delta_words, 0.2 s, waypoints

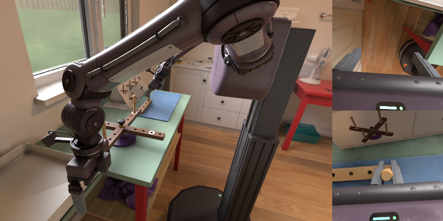R -93 494 1204, -49 87 12, 24 0 97, 13. L -157 412 349, 0 100 0, 16 0 99, 110. Base. Camera 568, 3 45 89, 100 -7 0

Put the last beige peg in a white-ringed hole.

R right 1 up 13 near 2 tipaway 0 close 13 L near 1 tipaway 0
